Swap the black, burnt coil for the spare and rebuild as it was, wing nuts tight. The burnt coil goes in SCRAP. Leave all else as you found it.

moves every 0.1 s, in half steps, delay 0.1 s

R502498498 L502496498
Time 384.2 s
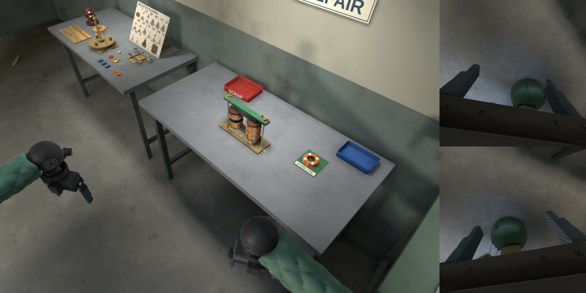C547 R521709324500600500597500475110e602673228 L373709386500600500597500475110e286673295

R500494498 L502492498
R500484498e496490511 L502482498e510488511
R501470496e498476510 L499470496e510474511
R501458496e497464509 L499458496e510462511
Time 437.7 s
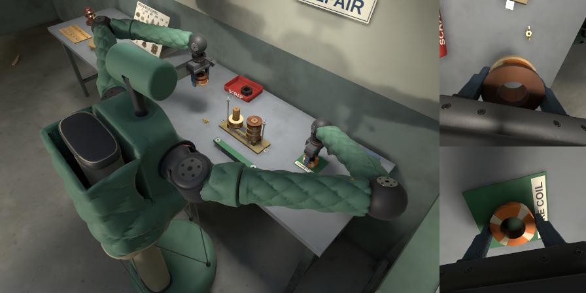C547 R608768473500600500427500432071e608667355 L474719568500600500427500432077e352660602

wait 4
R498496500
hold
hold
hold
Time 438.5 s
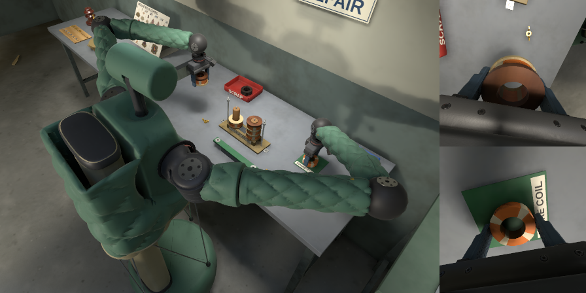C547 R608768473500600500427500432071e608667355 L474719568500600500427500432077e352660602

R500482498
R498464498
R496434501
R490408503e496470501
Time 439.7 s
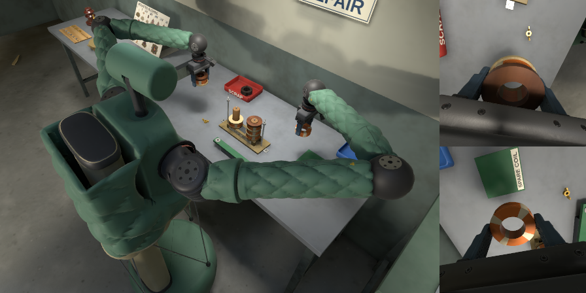C547 R593726483500600500427500432071e605650359 L474719568500600500427500432077e352660602

R415466555e501468587
R411476556500500500500e500472593
R410482558e499476597
R412486558e497480598
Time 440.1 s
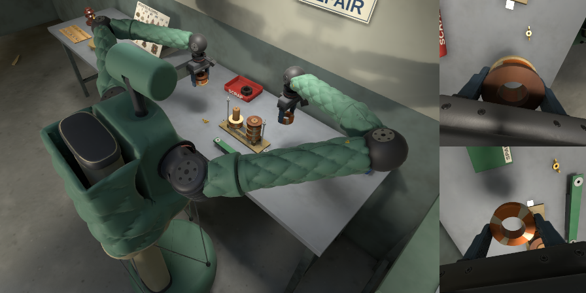C547 R572719497501600499427500432071e605641375 L474719568500600500427500432077e352660602

R410490558e491480602
R409490556e487480603
R411488556e485484599
R409488556e479486604
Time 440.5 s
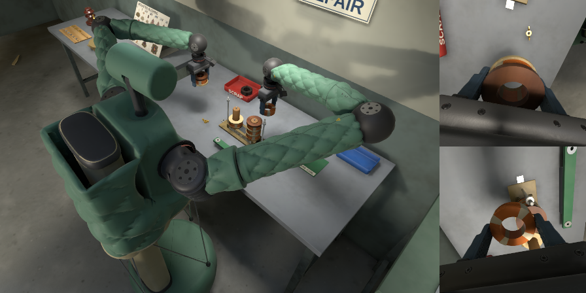C547 R552717511500600499427500432071e603636396 L474719568500600500427500432077e352660602

R409490556e475488605
R412490558e471488603
R413494556e469492602
R419504551e468500598
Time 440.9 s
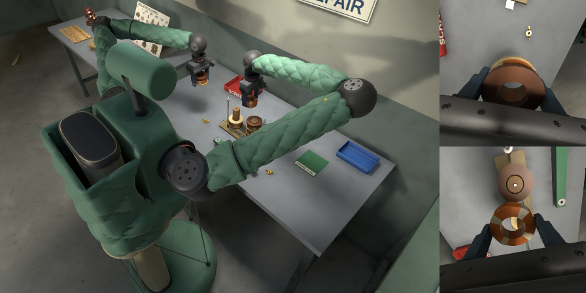C547 R535716523500600499427500432071e597631417 L474719568500600500427500432077e353660602

R435526540e475514587
R455546525e486526567
R477546512
R492534501
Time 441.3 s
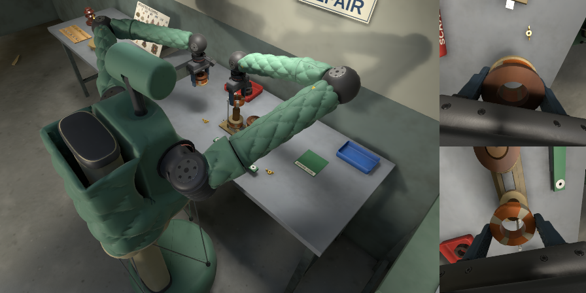C547 R520722532500600499427500432071e592631434 L474719568500600500427500432077e353660602

R499514496
hold
hold
hold
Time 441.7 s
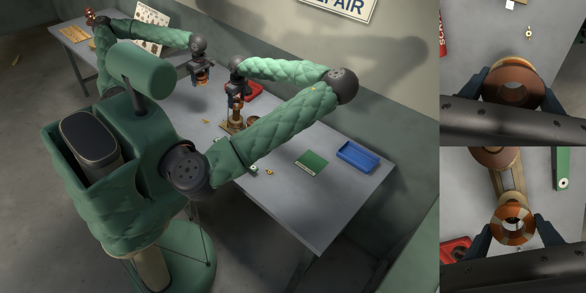C547 R519728533500600500427500432071e592634436 L474719568500600500427500432077e353660602

hold
hold
R501496496
R501496496
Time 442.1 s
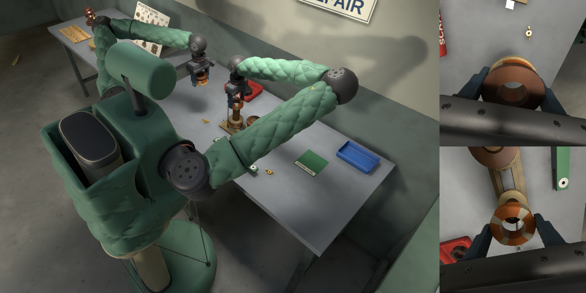C547 R519728533500600500427500432071e592634437 L474719568500600500427500432077e353660602

R501496496
hold
hold
hold
R500506498
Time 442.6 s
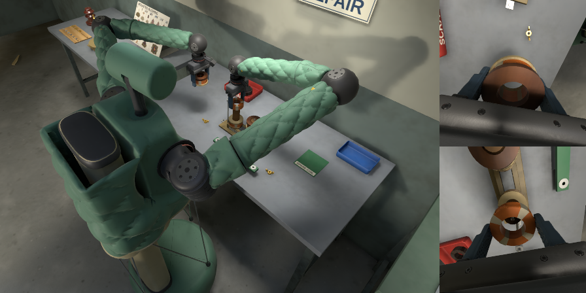C547 R520728533500600500427500432071e592634436 L474719568500600500427500432077e353660602

R501518496
R501526496
R500530498
R498542498e501530522
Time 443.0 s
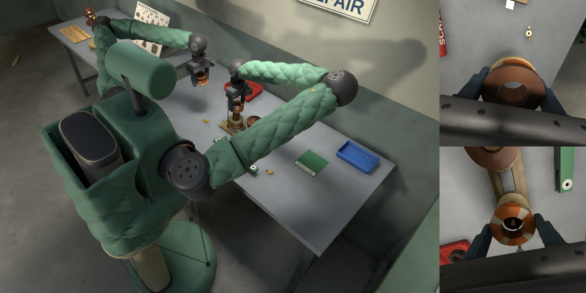C547 R520733532500600500427500432071e593637437 L474719568500600500427500432077e353660602

R497552496e500532524
R499554496e502536524
R502550498e503538522
R501538496e503534518
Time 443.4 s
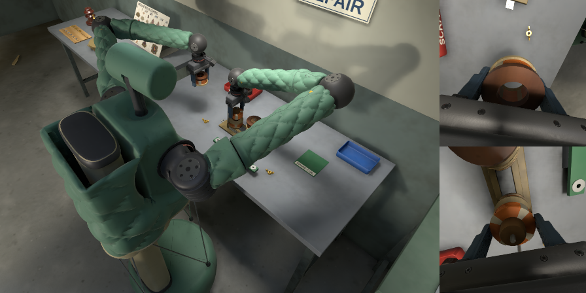C547 R520745533500600500427500432071e593642441 L474719568500600500427500432077e353660602

R499522496e500524514
R497506496e498512510
hold
hold
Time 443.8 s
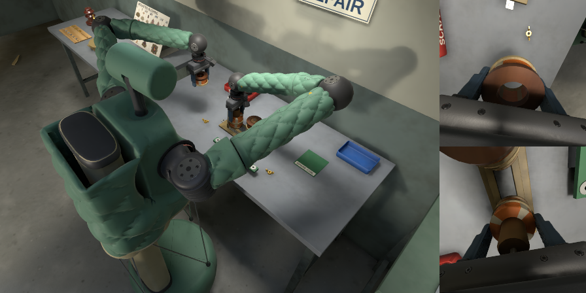C547 R520749532500600500427500432072e594645442 L474719568500600500427500432077e353660602

hold
R500504498500500500516
hold
hold
hold
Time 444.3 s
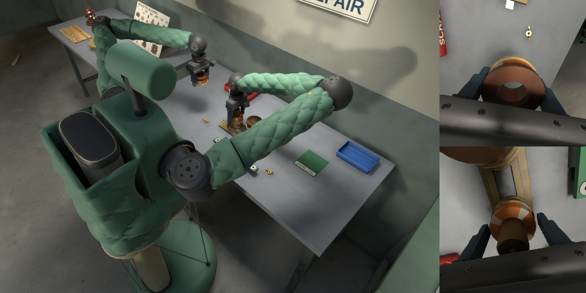C547 R520750532500600499427500432088e593646443 L474719568500600500427500432077e353660602

R499494496
R499482496
R499466496
R499438496
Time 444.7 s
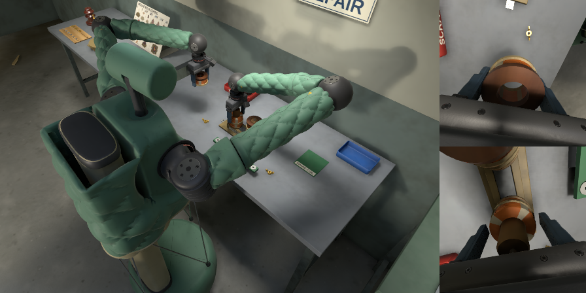C547 R520749533500600499427500432087e593645442 L474719568500600500427500432077e353660602

R499414494
R500402490e494456477
R502396484e494452471
R501400467e498456460
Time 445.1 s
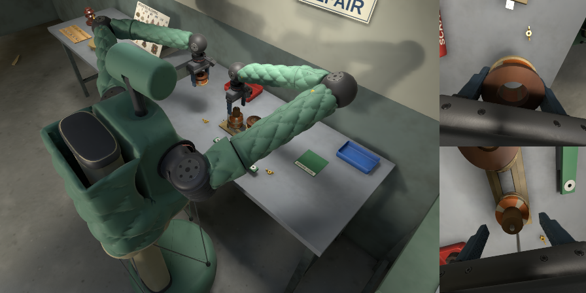C547 R520736532500600500427500432087e593637437 L474719568500600500427500432077e353660602

R501410451 L501494496
R502436431 L510494488
R503466413500502500482 L521494481
R504502404 L541492465e563474513
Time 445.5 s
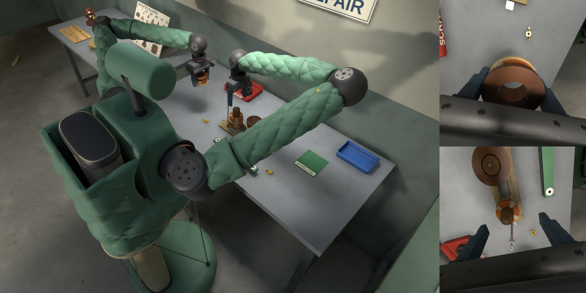C547 R520714522500600500427500432087e594627424 L475719567500600500427500432077e354660602

R501526403e523514440 L560490453e588466517
R502546405e524522446 L572490443e606464516
R502554409e523530450 L578490438e613466513
R501560413e523536454 L578488438e617466509
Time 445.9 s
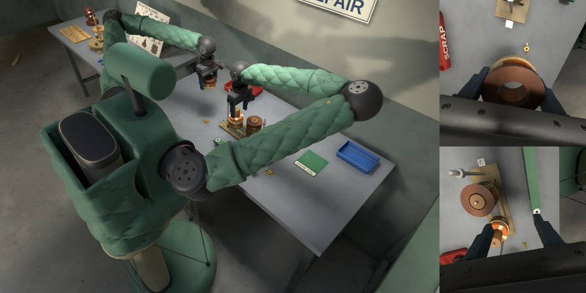C547 R521719501500600500426500432069e598628409 L486718558500600500427500432077e371653605

R499562415e524540456 L578488438e618468502
R500558419e522540456 L577488436e617472498
R499554427e518540459 L577492436e618478494
R500540445e514532470 L574504440e612486491
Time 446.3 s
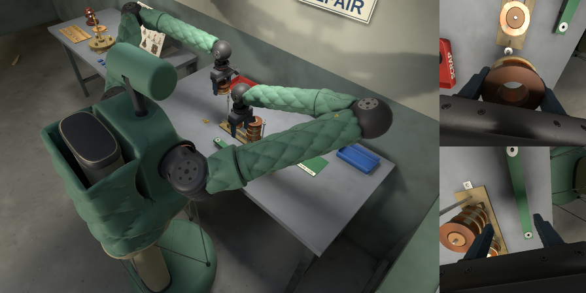C547 R521733483500600500426500432069e603635398 L504717545500600500427500432077e395645606

R501524465 L565520448e604500490
R500508484 L547542461e582516496
L529556475e561526499
L513548490
